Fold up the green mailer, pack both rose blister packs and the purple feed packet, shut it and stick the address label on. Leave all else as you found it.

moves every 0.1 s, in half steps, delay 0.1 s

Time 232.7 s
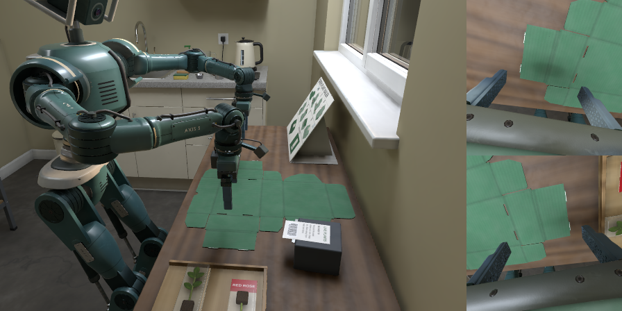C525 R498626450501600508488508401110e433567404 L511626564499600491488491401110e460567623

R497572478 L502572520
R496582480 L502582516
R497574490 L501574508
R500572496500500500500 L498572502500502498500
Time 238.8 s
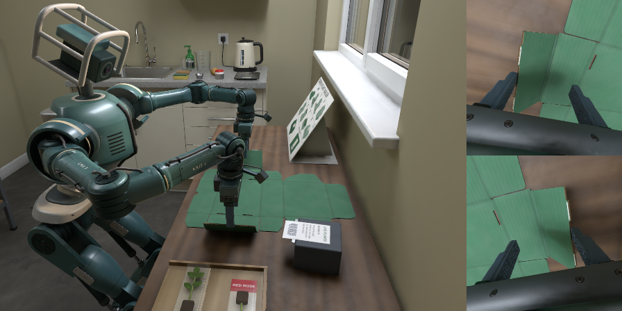C525 R499644456501600508487508401080e437599408 L512644557498600492488492401081e464599618

R506484550 L494484450498500498500
R506494552 L494494448
R506502546 L494502454
R500502500 L500502500
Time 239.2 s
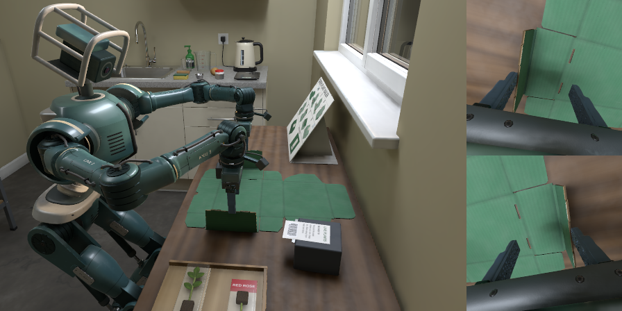C525 R500641466501600508487508401080e442598413 L511641547499600492488492401080e468598611

R494498452 L506498548
R491486429e461490460 L509486571
R496474436502500498480 L512476565e480486533
R530480480497502492500 L545484523499500490500
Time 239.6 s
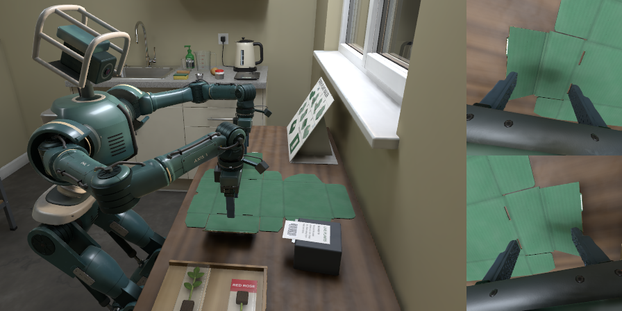C525 R499639454502600509487509401075e436596407 L512638559499600491488491401080e464598619

R566496528494502485500 L580496478498498480500
R585508552494500481500 L595508456497498476500
R587504554493500479500 L599506452497498474500
R585500554493500479500 L599504452499498472500
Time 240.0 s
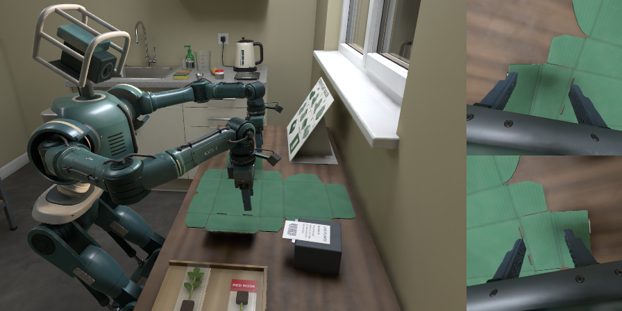C525 R513638461512599505487507401060e443595414 L529638554513599489488490401080e467597612

R585502556493500479500 L599504454499498472500e526498434
R585504556493502479500 L599504454497498472500e522500433
R585502554493502477500 L599504452497498472500e517502427
R585500554493500477500 L593514452497498474500
